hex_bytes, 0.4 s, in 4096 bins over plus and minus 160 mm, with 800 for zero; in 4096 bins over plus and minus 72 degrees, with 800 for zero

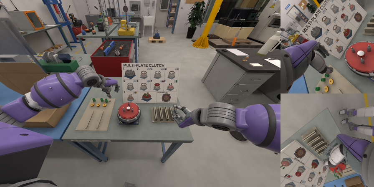R 185 416 291, -38 33 87, -3 93 -36, 14, tips 14 23 124, 24 50 125, 7 52 125, -10 43 56. L -171 415 421, -9 99 6, -47 1 -89, 46, tips 15 -18 125, 23 -78 125, 6 -79 126, -10 -40 66. Base. Head 14 45. Camera 1437, 0 70 71, 100 0 0

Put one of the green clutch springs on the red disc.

800800800800800800DBB8008008008008008008008008008008008004BC7A9AA27F08637E59A78008067FD800819800800814801800800800800800800800800
